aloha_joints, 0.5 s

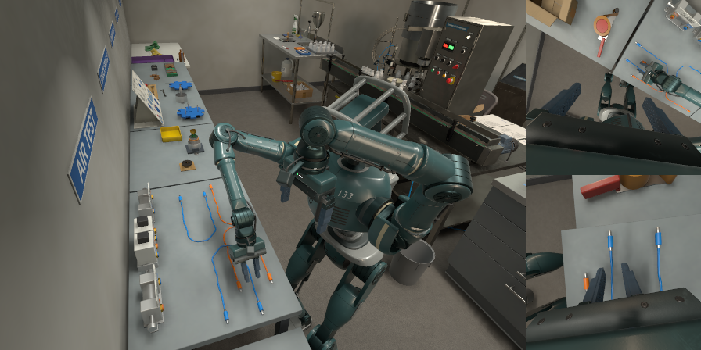R joints 115 27 -129 115 -77 33 -5, 402 -27 86, 7 41 -91, 99 -16 1, 29. L joints 160 17 -130 71 -28 107 -142, 393 139 501, 0 0 -100, 0 -100 0, 110. Torso joints 402. Base. Camera 777 482 952, -50 -64 -58, -81 59 5
[2.791, 0.304, -2.266, 1.237, -0.484, 1.864, -2.471, 1.00, 2.005, 0.469, -2.250, 2.011, -1.348, 0.574, -0.080, 0.26, 0.402, 0.000, 0.000, 0.000]

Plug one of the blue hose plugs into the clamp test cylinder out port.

[2.791, 0.304, -2.266, 1.238, -0.484, 1.863, -2.471, 1.00, 1.868, 0.345, -2.189, 1.943, -1.679, 0.580, 0.411, 0.26, 0.403, 0.000, 0.000, 0.000]
